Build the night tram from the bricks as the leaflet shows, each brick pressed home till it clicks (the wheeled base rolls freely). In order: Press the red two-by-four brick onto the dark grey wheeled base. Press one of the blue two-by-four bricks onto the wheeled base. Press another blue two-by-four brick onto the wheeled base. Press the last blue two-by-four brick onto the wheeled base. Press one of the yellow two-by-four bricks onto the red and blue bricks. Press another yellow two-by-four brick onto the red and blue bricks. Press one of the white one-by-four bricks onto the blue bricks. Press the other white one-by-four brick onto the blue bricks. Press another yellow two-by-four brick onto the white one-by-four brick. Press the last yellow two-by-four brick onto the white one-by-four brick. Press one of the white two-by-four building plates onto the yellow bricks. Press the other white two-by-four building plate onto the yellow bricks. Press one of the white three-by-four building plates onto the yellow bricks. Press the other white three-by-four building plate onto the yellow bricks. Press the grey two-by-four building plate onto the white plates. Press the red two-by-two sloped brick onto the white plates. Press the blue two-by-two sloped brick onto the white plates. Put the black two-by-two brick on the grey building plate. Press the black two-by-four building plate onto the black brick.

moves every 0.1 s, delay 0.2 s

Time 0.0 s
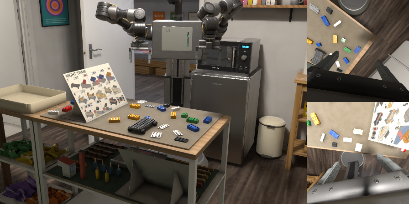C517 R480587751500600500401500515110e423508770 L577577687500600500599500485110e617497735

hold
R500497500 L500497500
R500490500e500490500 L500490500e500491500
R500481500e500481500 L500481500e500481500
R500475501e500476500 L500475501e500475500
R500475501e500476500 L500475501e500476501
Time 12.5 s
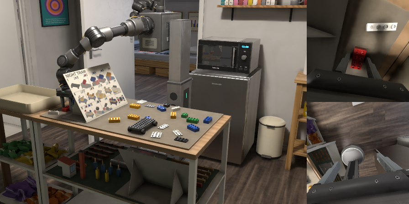C517 R464574940500600500548500588110e502494987 L366654718500600500407500538046e414544729

hold
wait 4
L501495500
L501490501
L503482507500502499500
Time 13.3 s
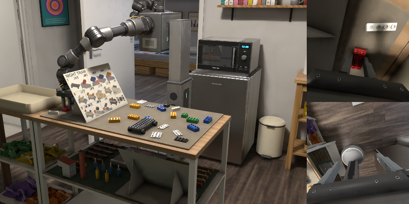C517 R464574940500600500548500588110e502494987 L366654718500600500407500538031e414544729

L505477516500503498500
L506474531500505498500
L507475544500506499500
L508476555501506499500
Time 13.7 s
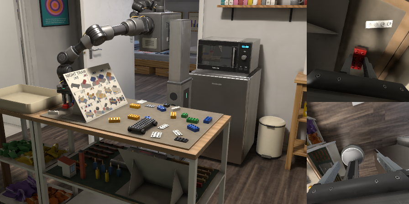C517 R464574940500600500548500588110e502494987 L367648720501600500408500540031e416540726

L510476561502504500500
L510477564503502501500
L511478565504500502500
L512478564505498501500
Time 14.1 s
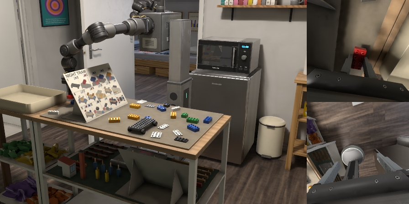C517 R464574940500600500548500588110e502494987 L371638741501600501411501546031e419536723

L512477564507497501500
L512474565508498501500
L513473563507499501500e487493510
L515470562506501500500e483490514
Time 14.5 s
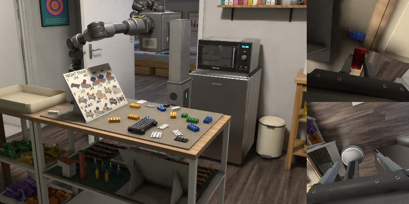C517 R464574940500600500548500588110e502494987 L376629766498600507411495545031e418535724

L516468560505503499500e480489520
L517466557503506498500e476487525
L518463555500508497500e471482533
L517463548496510497500e468473543
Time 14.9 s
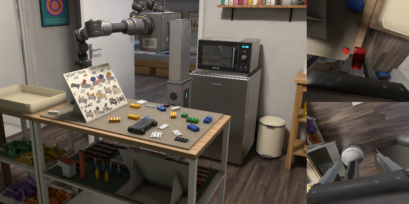C517 R464574940500600500548500588110e502494987 L383615794497599516412490546031e409530732

L516464541492511498500e469460549
L513469532491511500500e476454549
L511475523491509501500e484458545
L508482515493506501500e491468533
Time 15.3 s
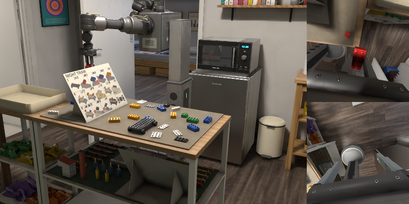C517 R464574940500600500548500588110e502494987 L389602810501599511418495556031e400521745

L505489508495504501500e495478522
L502496503e498489511
L500499501
hold
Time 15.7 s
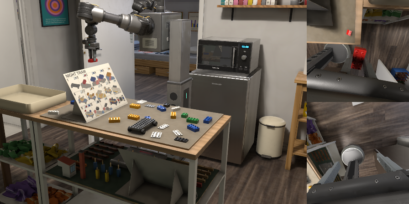C517 R464574941500600500548500588110e502494987 L392594817500600500424500565031e396507760

hold
hold
B497500500
B488500501
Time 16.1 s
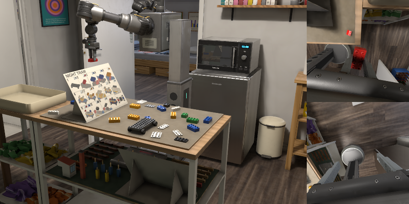C517 R464574940500600500548500588110e502494987 L392594818500600500424500565031e396506761

L501499499 B475500502
B462500503
B451500503
B443500504
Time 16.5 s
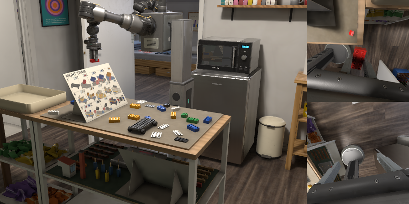C517 R469575937501600500548500588110e506494984 L397595815501600499424501565031e400506758

B438500504
B436500504
B439500504
B445500504
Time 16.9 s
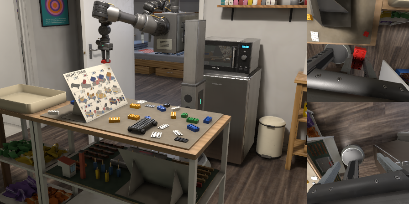C517 R491574924500600500547500588110e525494973 L421594801500600500423500564031e422506745

B453500504
B463500503
B476500502
B489500501
